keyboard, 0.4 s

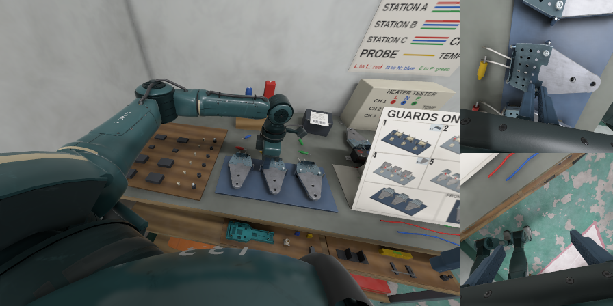R 434 337 36, 0 100 0, 87 0 -49, 110. L 127 395 367, 1 100 1, -17 1 -98, 8. Base. Head 29 43. Camera 447, 0 68 73, 100 0 0

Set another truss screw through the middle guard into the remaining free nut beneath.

L> f2 z10
